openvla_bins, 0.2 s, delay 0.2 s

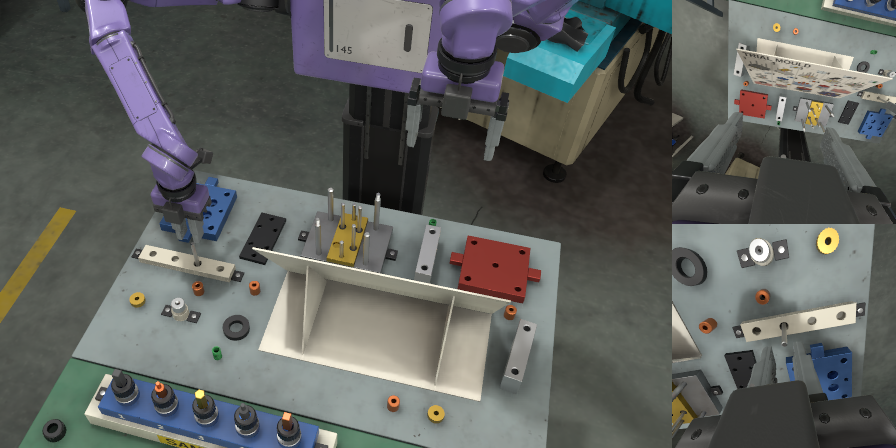R -285 16 1342, 0 64 76, -97 -20 17, 23. L 156 -113 932, 0 64 77, -97 -20 17, 94. Base. Camera 1975, 0 -64 -77

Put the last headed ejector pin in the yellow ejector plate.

128 136 138 128 125 128 64 128 128 128 128 128 128 255 128 128 128
